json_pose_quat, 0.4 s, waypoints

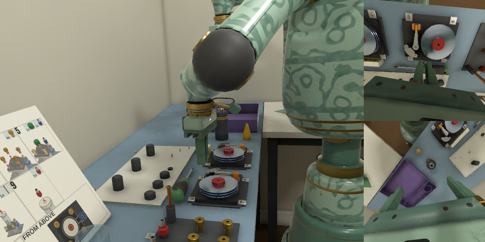R 434 -88 295, -1 3 -100, 15 99 2, 110. L 249 319 76, 1 1 -100, -28 96 0, 8. Base. Camera -216 918 380, 64 -73 -25, -76 -64 -7
{"right": {"position": [0.434, -0.088, 0.295], "rotation": [0.008, -0.074, -0.997, -0.012], "gripper": 0.110}, "left": {"position": [0.249, 0.319, 0.076], "rotation": [0.006, -0.140, 0.990, 0.003], "gripper": 0.008}, "base": [0.000, 0.000, 0.000]}

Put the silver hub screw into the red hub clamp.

{"left": {"position": [0.196, 0.331, 0.068], "rotation": [0.003, -0.178, 0.984, 0.002], "gripper": 0.000}}
